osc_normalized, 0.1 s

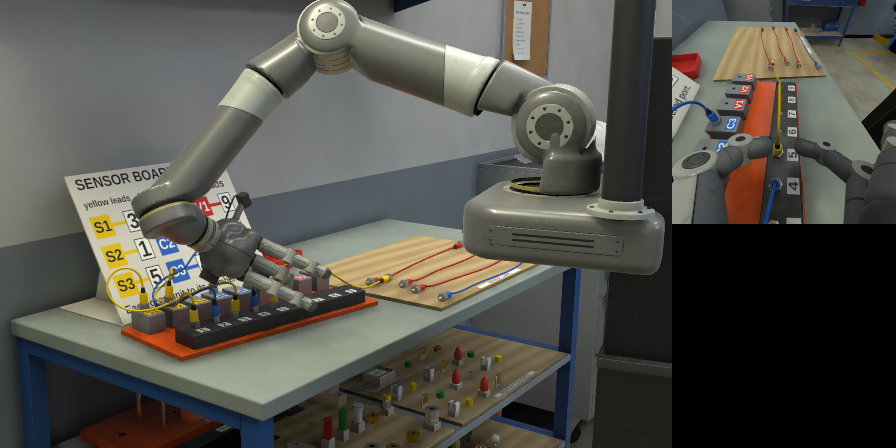R 541 21 95, -32 -77 -55, -92 38 0, 25, tips 0 -25 158, 30 124 158, 0 23 160, -30 124 157. Base. Camera -159 1385 506, 38 -90 -20, -92 -39 1

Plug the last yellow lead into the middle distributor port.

[-0.076, 0.033, 0.101, 0.065, -0.036, 0.002, 0.69, 0.000, 0.000, 0.000, 0.000, 0.000, 0.000, 0.000, 0.000, 0.000, 0.000, 0.000, 0.000, 0.000, 0.000, 0.000]
